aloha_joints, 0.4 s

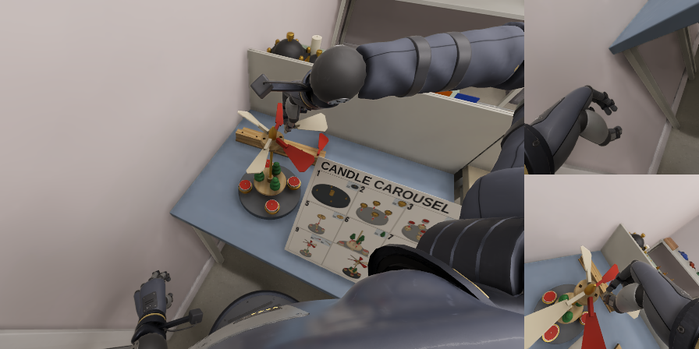R joints 112 63 -108 136 57 -79 91, 464 -226 1058, 7 4 -100, 97 -22 6, 0, tips 15 37 124, 17 55 126, 7 45 62, -10 42 56, -22 41 51. L joints -36 22 -21 114 -44 -36 64, 310 201 687, 26 2 -97, -96 -8 -26, 30, tips 15 -24 124, 23 -69 125, 7 -69 125, -10 -40 66, -21 -39 60. Torso joints 719. Base. Head -21 55. Camera 117 -25 1420, 53 -21 -82, -36 -93 0
[-0.631, 0.382, -0.372, 1.991, -0.766, -0.629, 1.122, 0.31, 0.015, -0.024, 0.124, 0.023, -0.069, 0.125, 0.007, -0.069, 0.125, -0.010, -0.040, 0.066, -0.021, -0.039, 0.060, 1.947, 1.104, -1.887, 2.377, 0.992, -1.380, 1.591, 0.00, 0.015, 0.037, 0.124, 0.017, 0.055, 0.126, 0.007, 0.045, 0.062, -0.010, 0.042, 0.056, -0.022, 0.041, 0.051, 0.719, 0.000, 0.000, 0.000, -0.372, 0.966]

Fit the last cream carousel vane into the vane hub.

[-0.631, 0.382, -0.372, 1.990, -0.766, -0.627, 1.123, 0.31, 0.015, -0.024, 0.124, 0.023, -0.069, 0.125, 0.007, -0.069, 0.125, -0.010, -0.040, 0.066, -0.021, -0.039, 0.060, 1.935, 1.034, -1.873, 2.378, 0.996, -1.440, 1.687, 0.00, 0.016, 0.046, 0.122, 0.018, 0.046, 0.123, 0.007, 0.044, 0.063, -0.011, 0.043, 0.056, -0.021, 0.040, 0.052, 0.719, 0.000, 0.000, 0.000, -0.369, 0.966]
